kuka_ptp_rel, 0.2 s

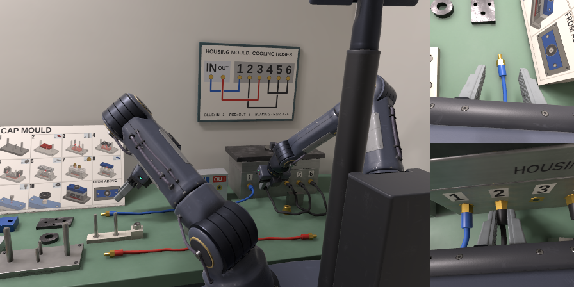R joints -5 37 12 108 81 -31 95, 580 -119 61, 66 0 -75, -1 -100 0, 14. L joints 25 42 32 89 91 -80 118, 550 405 81, 13 67 -73, 98 -20 0, 48. Torso joints 528. Base. Camera -525 389 526, 93 -26 -25, -26 -97 4

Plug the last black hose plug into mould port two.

R: GRIP(30.5)
SET_base({forward -0.3, left 0.0, turn_left -0.02})
